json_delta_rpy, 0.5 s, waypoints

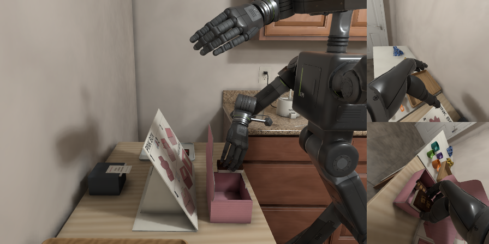R 356 127 124, 36 0 -93, 0 100 0, 48, tips 15 15 125, 21 77 125, 4 78 125, -12 72 122, -28 75 109. L 479 361 531, 78 -14 -61, -25 -96 -10, 96, tips 15 12 123, 21 -106 124, 4 -106 125, -13 -107 122, -28 -104 102. Base. Camera 513 993 540, 1 -96 -29, -100 -1 0

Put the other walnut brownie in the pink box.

{"right": {"position": {"x": 20.0, "y": 35.3, "z": -5.2}, "rotation": {"roll": 0.3, "pitch": -0.2, "yaw": 0.1}, "grip": 0.35, "thumb": {"thumb_x": -0.3, "thumb_y": 5.9, "thumb_z": -0.4}, "index": {"index_x": -0.2, "index_y": -3.4, "index_z": -1.0}, "middle": {"middle_x": 0.0, "middle_y": -2.2, "middle_z": -0.6}, "ring": {"ring_x": 0.0, "ring_y": -0.1, "ring_z": 0.0}, "little": {"little_x": 0.1, "little_y": -0.1, "little_z": 0.0}}, "left": {"position": {"x": 0.4, "y": -0.5, "z": -0.1}, "rotation": {"roll": 0.0, "pitch": 0.0, "yaw": -0.1}}, "base": {"forward": 0.1, "left": -0.1, "turn_left": 0.0}}
